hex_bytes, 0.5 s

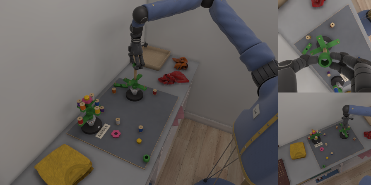R 5 721 1115, 1 100 -1, 46 -1 -89, 28, tips 0 -27 158, 15 23 160, -15 23 160. Base. Camera 987, 3 65 76, 100 -4 0

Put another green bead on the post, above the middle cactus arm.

7FF81C8937E27F8800EA9800800800800800800800800800800800800
